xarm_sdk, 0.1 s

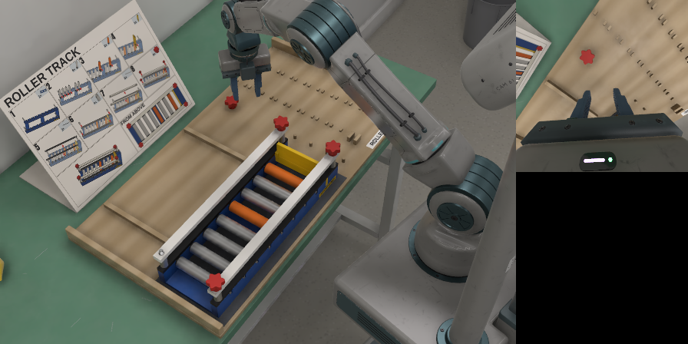R 661 -8 932, 0 0 -100, -51 -86 0, 41. Base. Camera -303 790 2088, 50 -42 -76, -68 -73 -4
arm.set_servo_cartesian([660.6, -8.2, 931.8, 180.0, -0.1, -30.9])
arm.set_gripper_position(320)
base.move(0.0, 0.0, 0.0)

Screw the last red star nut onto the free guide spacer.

arm.set_servo_cartesian([678.2, -10.4, 923.6, 180.0, -0.1, -6.9])
